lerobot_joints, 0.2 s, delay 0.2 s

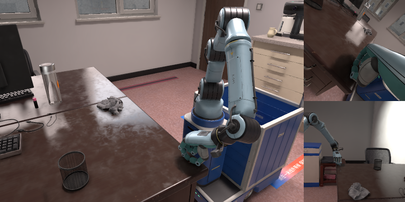R joints -52 13 30 90 -35 80 143, 676 330 -5, 4 -13 -99, 27 -95 13, 0, tips 21 49 126, 22 66 129, 8 52 80, -12 48 71, -26 49 64. Camera 1109 771 558, -46 -77 -45, -86 51 0
{"j1.pos": -52.1, "j2.pos": 12.7, "j3.pos": 30.1, "j4.pos": 89.8, "j5.pos": -35.2, "j6.pos": 79.8, "j7.pos": 142.9, "grip.pos": 0, "thumb_x.pos": 20.8, "thumb_y.pos": 48.6, "thumb_z.pos": 125.9, "index_x.pos": 22.1, "index_y.pos": 65.9, "index_z.pos": 129.1, "middle_x.pos": 7.9, "middle_y.pos": 51.7, "middle_z.pos": 80.4, "ring_x.pos": -11.7, "ring_y.pos": 48.4, "ring_z.pos": 71.3, "little_x.pos": -25.6, "little_y.pos": 48.5, "little_z.pos": 64.0}

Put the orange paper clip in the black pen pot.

{"j1.pos": -50.8, "j2.pos": 10.8, "j3.pos": 30.0, "j4.pos": 90.7, "j5.pos": -33.0, "j6.pos": 77.0, "j7.pos": 140.8, "grip.pos": 3, "thumb_x.pos": 20.8, "thumb_y.pos": 40.2, "thumb_z.pos": 128.2, "index_x.pos": 21.1, "index_y.pos": 71.3, "index_z.pos": 129.9, "middle_x.pos": 7.7, "middle_y.pos": 50.3, "middle_z.pos": 86.5, "ring_x.pos": -11.6, "ring_y.pos": 48.6, "ring_z.pos": 77.0, "little_x.pos": -24.5, "little_y.pos": 45.7, "little_z.pos": 68.7}
